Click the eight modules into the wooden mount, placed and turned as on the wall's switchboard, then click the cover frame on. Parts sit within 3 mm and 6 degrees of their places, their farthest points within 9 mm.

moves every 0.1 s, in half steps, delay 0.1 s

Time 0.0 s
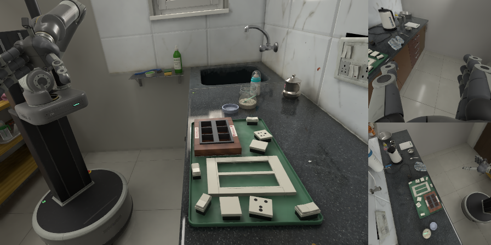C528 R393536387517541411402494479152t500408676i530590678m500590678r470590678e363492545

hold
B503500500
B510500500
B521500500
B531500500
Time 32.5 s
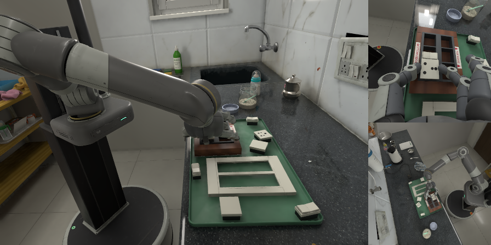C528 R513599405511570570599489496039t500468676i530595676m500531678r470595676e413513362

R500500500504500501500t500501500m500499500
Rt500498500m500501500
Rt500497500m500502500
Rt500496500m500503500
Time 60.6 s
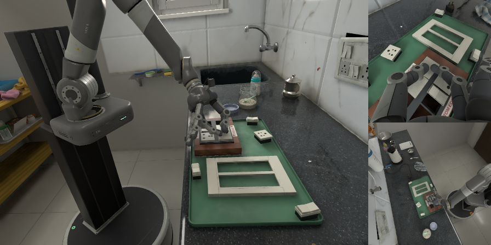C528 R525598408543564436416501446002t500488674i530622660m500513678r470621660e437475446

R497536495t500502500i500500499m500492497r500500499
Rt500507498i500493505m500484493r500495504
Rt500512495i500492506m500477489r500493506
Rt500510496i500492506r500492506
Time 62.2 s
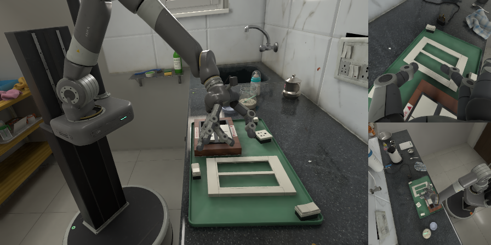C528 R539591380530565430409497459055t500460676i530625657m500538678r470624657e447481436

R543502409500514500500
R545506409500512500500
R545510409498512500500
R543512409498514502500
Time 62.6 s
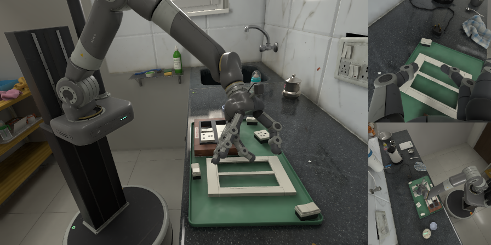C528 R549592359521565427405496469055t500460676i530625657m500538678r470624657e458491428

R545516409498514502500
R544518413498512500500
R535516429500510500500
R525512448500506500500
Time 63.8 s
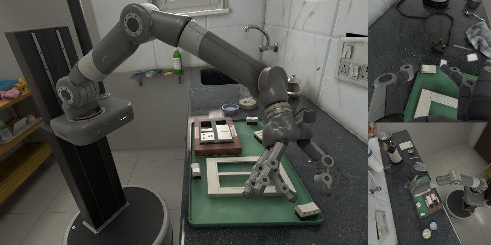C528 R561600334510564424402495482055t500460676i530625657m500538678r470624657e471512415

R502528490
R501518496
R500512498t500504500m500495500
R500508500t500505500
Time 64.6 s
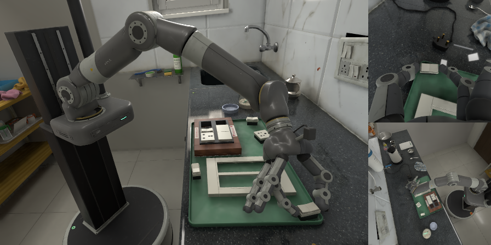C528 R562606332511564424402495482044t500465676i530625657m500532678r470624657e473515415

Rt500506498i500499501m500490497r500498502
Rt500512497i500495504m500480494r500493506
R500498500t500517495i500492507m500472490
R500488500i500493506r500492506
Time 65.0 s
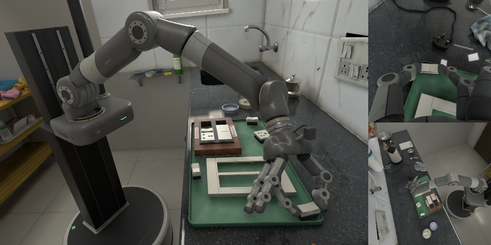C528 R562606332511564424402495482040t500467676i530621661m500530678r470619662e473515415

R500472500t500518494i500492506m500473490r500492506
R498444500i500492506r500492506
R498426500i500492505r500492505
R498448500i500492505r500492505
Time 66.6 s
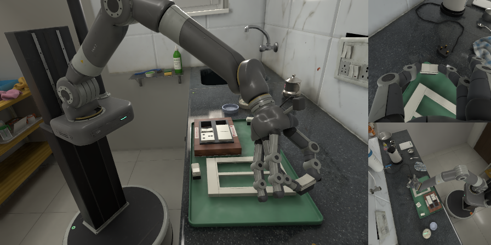C528 R559591339534564431413495452039t500467675i530598675m500530678r470595676e457494417

R486492530500462502500
R488494530502462500500i500498500
R486494530502464500500
R486496528502464500500i500498501
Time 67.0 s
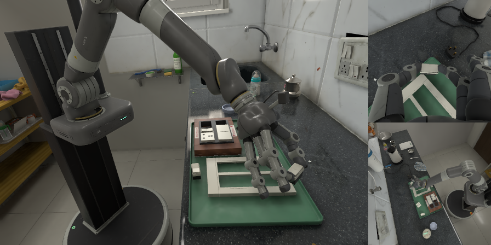C528 R556589346552564443430494429039t500467675i530595676m500530678r470595676e448486418

R489498526502466500500e456480475
R487498524500468500500e450484455
R487496522500470500500e449490451
R491496525502470500500e449496447
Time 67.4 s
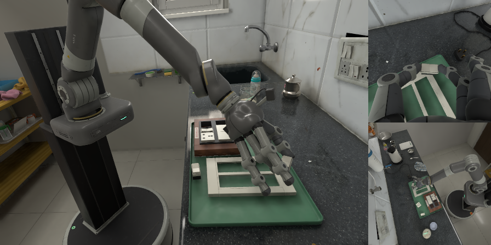C528 R554589352564564458450493414039t500467675i530595677m500530678r470595676e438482411

R491496523500470498500e448500443
R492496521500470498500e447504438
R491496525502470500500e446510436
R491496525500468500500e442516433
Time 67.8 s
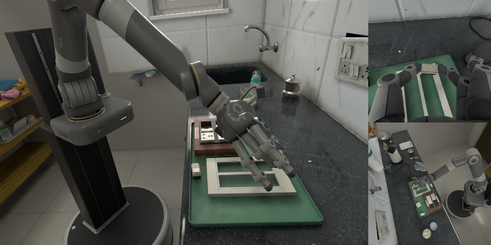C528 R551589359571565474471493405039t500467675i530595677m500530678r470595676e427483399

R491498527500464498500e442522431
R490498529502462498500
R489498533502462498500
R489496533500462498500
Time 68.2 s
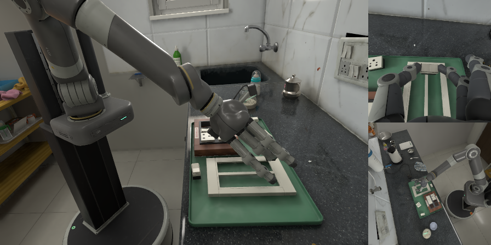C528 R549588366576565494498494400039t500467675i530595677m500530678r470595676e416488385

R489496533500462498500
R489498533502462498500e472530458
R491500533502462498500e480530465
R491500535500462498500e486532467
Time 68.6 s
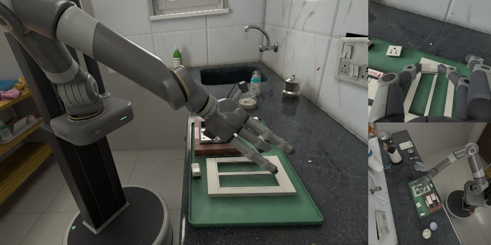C528 R546588375575564516527494404039t500467675i530595677m500530678r470595676e410494376

R489500536500462500500e490530469
R488500538502464500500
R490502539502464500500
R490502541500462500500
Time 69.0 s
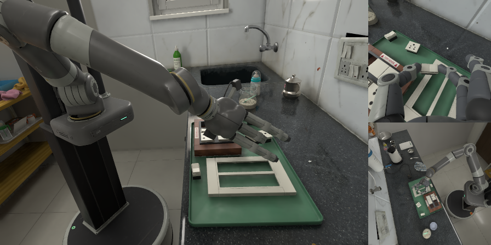C528 R543588384567565537553494415039t500467675i530595677m500530678r470595676e409500371

R489502543500462500500
R487502544500462500500
R487502546502462500500
R488504549502464500500
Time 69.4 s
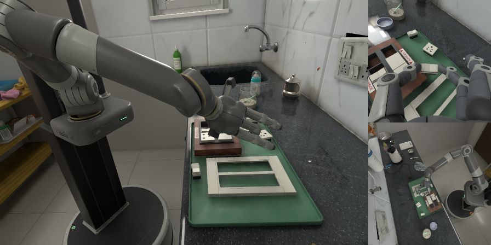C528 R539589394554564555575493434039t500467675i530595677m500530678r470595676e412505367

R488504551500464500500
R485506554500462500500
R485506554500462500500
R484510558500462500500
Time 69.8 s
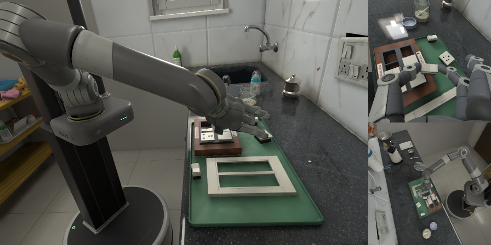C528 R535590406536564568591493458039t500467675i530595677m500530678r470595676e419510366

R485512562500464502500
R483516566500464502500
R483518566500464500500
R484518558502470500500
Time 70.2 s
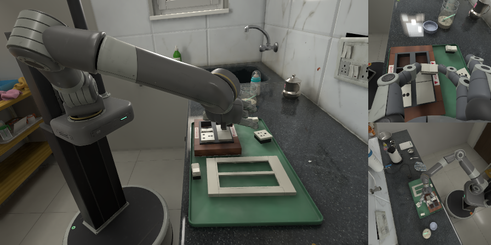C528 R531594420516565575599493485039t500467675i530595677m500530678r470595676e428513366

R487514544502478500500
R493508523500488500500
hold
hold
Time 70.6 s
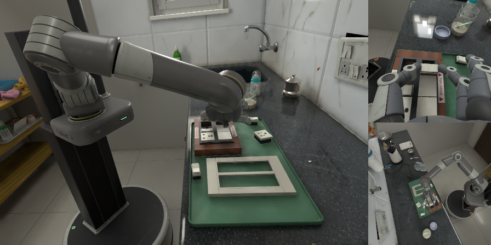C528 R529596426508564576600493496039t500467675i530595677m500530678r470595676e432515367

R500500500
hold
R500502502
R498506502
R498512502
R500518500
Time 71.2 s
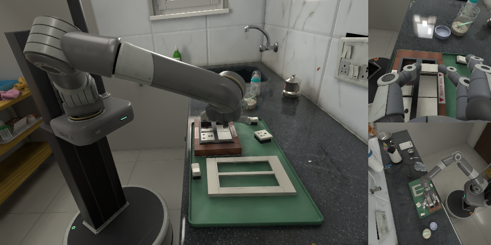C528 R529597427508564576600493496039t500467675i530595677m500530678r470595676e432516367

R500514500
hold
hold
R500502500502500500500t500509498m500485496
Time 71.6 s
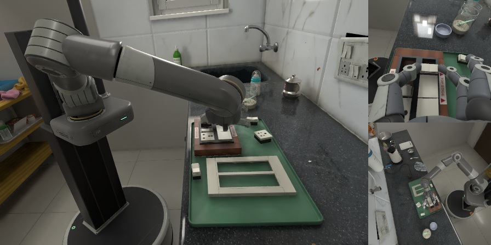C528 R529599427508564576600493496039t500467675i530595677m500530678r470595676e432517366

Rt500499500m500499500
R500502500502500500500t500498500m500501500
R500502500t500497500m500502500
Rt500497500m500503500
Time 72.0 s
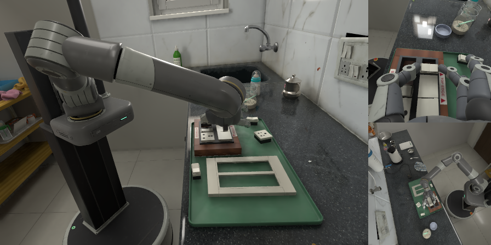C528 R529599427508563577600493495044t500465675i530595677m500532678r470595676e432518366

R500496500t500494500i500509496m500507500r500508496
R500476500498500500500t500495500i500517491r500517491
R500460500t500504500i500528481m500495499r500529481
R500466500498500502500t500504501m500494500e493484507
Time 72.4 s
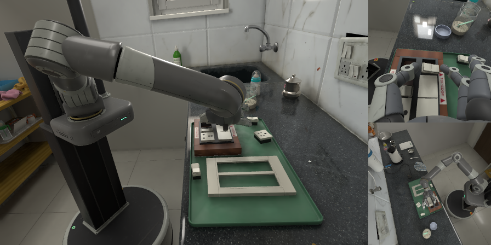C528 R529595427508564577600493496054t500461675i530607671m500538678r470607670e431515367

R500482498
R503494496500500502500t500504500m500495500
R503498496500500502500t500505500m500494500r500501499
Rt500506500
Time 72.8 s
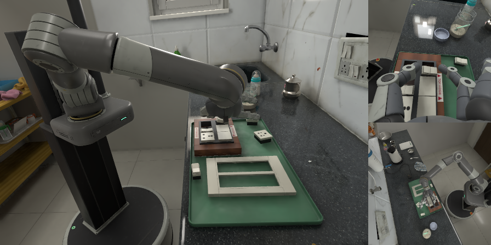C528 R529592426507564576600495495041t500466676i530624658m500531678r470625657e431514368

R501502496502500502500t500505500m500495500
R501502496501500504500t500505500m500495500
R503502496t500505500m500495500
R502502498500500502500t500505500m500495500
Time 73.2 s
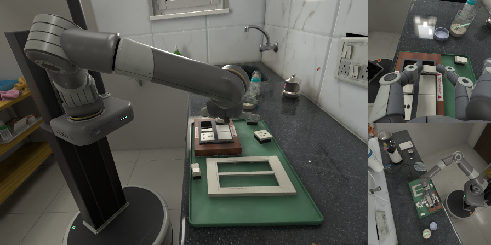C528 R529592425506564576600497495029t500472676i530624657m500524678r470625657e432515368

R500500498499500504500t500505500m500495500
R503500496t500505500m500495500
R503502496500500502500t500505500m500495500
R500502498502500502500t500505500m500494500
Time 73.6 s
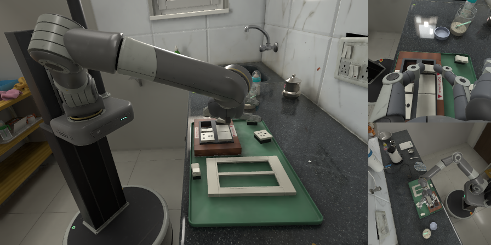C528 R530592425504565576600499495018t500478676i530624657m500518678r470625657e434515368

R500502498t500505500m500495500
Rt500505500
Rt500502499m500496498
Rt500507497i500496503m500488495r500496504
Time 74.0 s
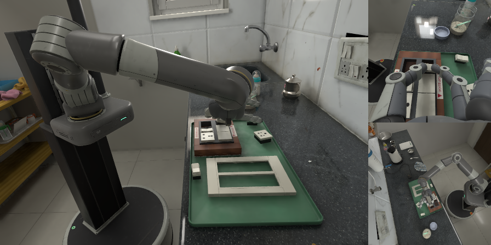C528 R530593425504564577600500495007t500483676i530624657m500513678r470625657e434516368

Rt500503499i500501500m500496498r500499500
Rt500507498i500496503m500491497r500496503
Rt500511496i500493505m500485493r500493505
R500496500t500508496m500488494
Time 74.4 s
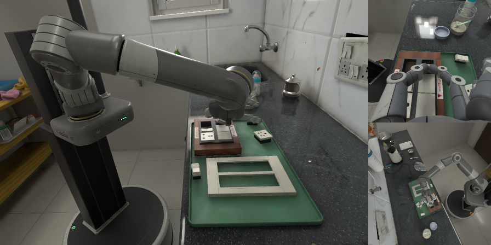C528 R530593425504564577600500495000t500487674i530621659m500506675r470621660e434516368

R500492500t500499499i500499501m500501499r500499501
R500490500498504502500t500487501i500505496m500516502r500506496
R498492502492512500500t500482502i500506495m500522503r500507494
R495494503488520500500t500485502i500506495r500505496
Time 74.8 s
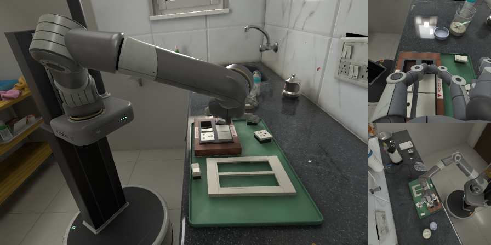C528 R530591424505565575600500493008t500482674i530619661m500514676r470622660e432512369

R495494505485526501500i500504498
R495494505483528503500t500497500m500503500r500504496
R495494505481530502500t500499500i500501500r500502498
R495496505481530502500
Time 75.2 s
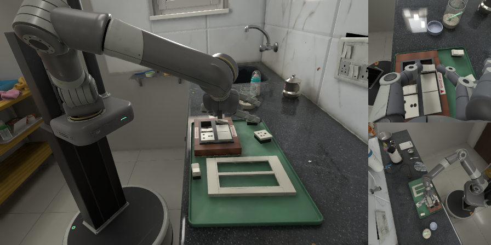C528 R529590425519574565596499473033t500471676i530624657m500527678r470624658e425499377

R495496503483530505500r500503497
R497496504483530505500r500503497
R497496505482530507500
R496496507484530509500
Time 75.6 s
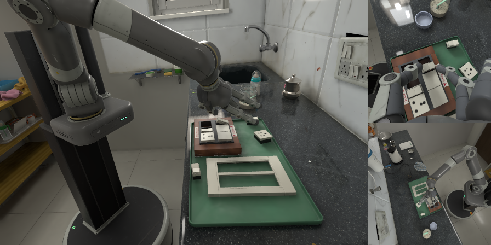C528 R529590426530583548587497451033t500471676i530625657m500527678r470623659e421485390

R497498505484530509500
R497498505484530509500
R496498507486530509500
R499498506485530511500
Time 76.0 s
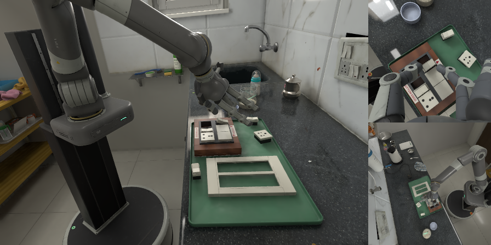C528 R528590427533589530574496432033t500471676i530625657m500527678r470622659e420476407

R499500504485530511500
R499500506487530512500
R497500505489530514500
R499500504489530514500
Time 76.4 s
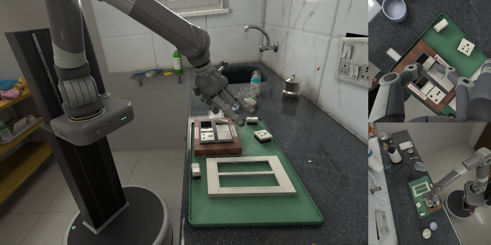C528 R527590428530594514556494417033t500471676i530625657m500527678r470622659e423473419

R499500504489530514500
R499500506489530514500
R501500504491530516500
R501504504493530517500
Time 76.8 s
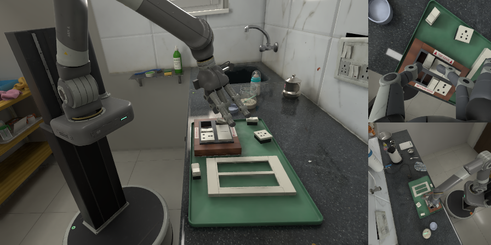C528 R527590428521598500536493407033t500471676i530625657m500527678r470622659e428473425

R501504504493530517500
R499504504493530517500
R499504504494530517500
R500506502497526516500
